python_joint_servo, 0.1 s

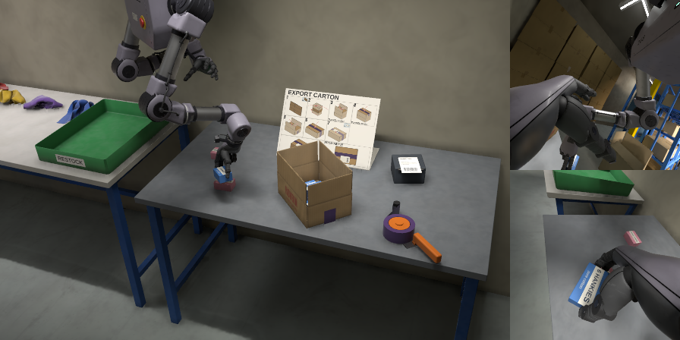R joints -39 3 112 25 -83 -83, 65 -242 915, -27 -25 -93, 7 96 -28, 71, tips 15 5 124, 25 91 125, 5 91 125, -12 43 56, -28 40 51. L joints -31 0 131 99 -105 -15, 112 15 1224, -75 -64 -18, -53 74 -42, 96, tips 15 12 123, 26 -104 125, 5 -107 125, -16 -107 121, -40 -102 103. Torso joints 728. Base. Camera -645 -1880 2043, 39 75 -54, 87 -50 -7
right.servo_j([-0.689, 0.058, 1.954, 0.442, -1.452, -1.449])
right.gripper.move(0.071)
right.move_thumb(0.015, 0.005, 0.124)
right.move_index(0.025, 0.091, 0.125)
right.move_middle(0.005, 0.091, 0.125)
right.move_ring(-0.012, 0.043, 0.056)
right.move_little(-0.028, 0.040, 0.051)
left.servo_j([-0.544, 0.002, 2.287, 1.732, -1.828, -0.260])
left.gripper.move(0.096)
left.move_thumb(0.015, 0.012, 0.123)
left.move_index(0.026, -0.104, 0.125)
left.move_middle(0.005, -0.107, 0.125)
left.move_ring(-0.016, -0.107, 0.121)
left.move_little(-0.040, -0.102, 0.103)
torso.move(0.728)
base.move(0.000, 0.000, 0.000)

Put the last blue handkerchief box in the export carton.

right.servo_j([-0.689, 0.182, 2.079, 0.496, -1.449, -1.131])
right.gripper.move(0.056)
right.move_thumb(0.016, 0.022, 0.124)
right.move_index(0.024, 0.083, 0.126)
right.move_middle(0.005, 0.081, 0.125)
right.move_little(-0.027, 0.040, 0.051)
left.servo_j([-0.544, 0.000, 2.287, 1.731, -1.830, -0.260])
left.move_index(0.026, -0.106, 0.124)
left.move_middle(0.005, -0.106, 0.125)
left.move_ring(-0.016, -0.106, 0.122)
left.move_little(-0.039, -0.102, 0.104)
